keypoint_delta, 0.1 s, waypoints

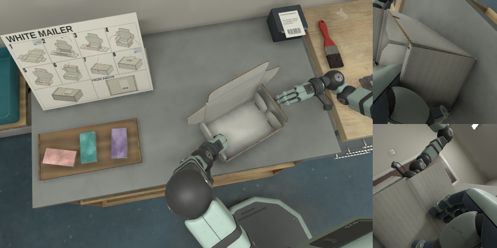R 331 939 377, -78 59 -21, -51 -79 -33, 44, tips 13 16 105, 17 70 106, 3 74 105, -10 78 102. L 91 989 239, -21 94 28, -87 -4 -50, 4, tips 13 -30 104, 17 -47 104, 3 -47 104, -10 -48 102. Base. Camera 1006, -1 95 31, 100 1 0

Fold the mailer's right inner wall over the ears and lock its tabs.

R459473488526526502503502477t500486500i500510498m500503500r500500500 L500499499505500504498499499t502479490i500512495m500507497r500503499 B500500500
